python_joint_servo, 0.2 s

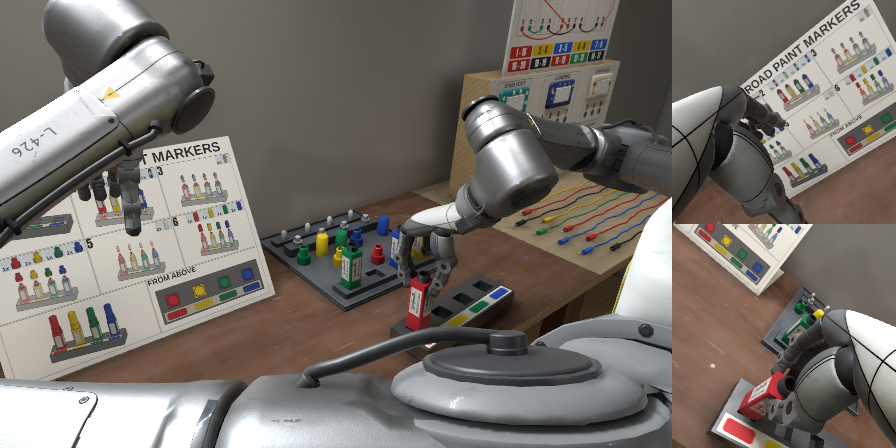R joints 59 56 -47 137 -128 99 -104, 465 -139 118, 0 -1 -100, 100 8 0, 23, tips 15 30 134, 26 70 135, 7 70 135, -11 47 61. L joints 64 61 -39 123 61 -98 65, 635 228 274, 0 0 -100, -100 0 0, 104, tips 9 10 133, 25 -112 135, 7 -113 135, -11 -113 131. Torso joints 691. Base. Camera 41 371 530, 70 -56 -44, -61 -79 3
right.servo_j([1.024, 0.981, -0.818, 2.392, -2.241, 1.725, -1.818])
right.gripper.move(0.023)
right.move_thumb(0.015, 0.030, 0.134)
right.move_index(0.026, 0.070, 0.135)
right.move_middle(0.007, 0.070, 0.135)
right.move_ring(-0.011, 0.047, 0.061)
left.servo_j([1.120, 1.059, -0.674, 2.153, 1.067, -1.704, 1.142])
left.gripper.move(0.104)
left.move_thumb(0.009, 0.010, 0.133)
left.move_index(0.025, -0.112, 0.135)
left.move_middle(0.007, -0.113, 0.135)
left.move_ring(-0.011, -0.113, 0.131)
torso.move(0.691)
base.move(0.000, 0.000, 0.000)

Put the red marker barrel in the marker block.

right.servo_j([1.016, 0.979, -0.826, 2.392, -2.254, 1.720, -1.817])
right.gripper.move(0.008)
right.move_thumb(0.016, 0.043, 0.131)
right.move_index(0.025, 0.063, 0.133)
right.move_middle(0.006, 0.063, 0.133)
